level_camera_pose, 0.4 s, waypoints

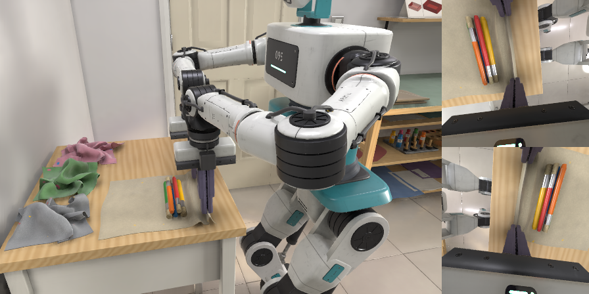R -68 444 802, 2 100 0, -98 1 -22, 2. L -32 443 636, 2 100 1, 97 -2 22, 2. Base. Camera 1270, 0 41 91, 100 0 0
R483611451502600500402501478002 L492611409502600501597498522002 B500500500

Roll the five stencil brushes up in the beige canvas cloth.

R481605450507600501403507478000 L490605409506600502597494522000
